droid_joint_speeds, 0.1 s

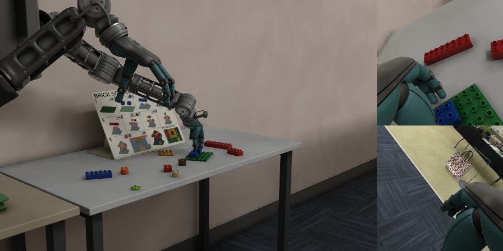R joints 44 47 -22 113 46 -97 31, 563 -298 1137, 0 0 -100, 100 0 0, 96, tips 15 -12 123, 21 106 124, 4 106 125, -13 107 122. L joints 15 61 -30 64 28 -64 96, 445 712 777, 3 0 -100, -4 -100 0, 44, tips 15 -17 124, 23 -76 125, 6 -76 125, -10 -40 66. Torso joints 402. Base. Camera 936 -1368 1308, -24 95 -20, 97 25 0

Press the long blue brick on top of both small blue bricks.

[-0.01, 0.01, 0.01, 0.01, 0.00, 0.00, 0.00, 0.00, 0.000, 0.000, 0.000, 0.000, 0.000, 0.000, 0.000, 0.000, 0.000, 0.000, 0.000, 0.000, -0.50, 0.35, 0.13, 0.85, 0.15, -0.48, 0.56, 0.54, 0.000, 0.000, 0.000, 0.000, 0.000, 0.000, 0.000, 0.000, 0.000, 0.000, 0.000, 0.000, 0.000, 0.000, 0.000, 0.00]
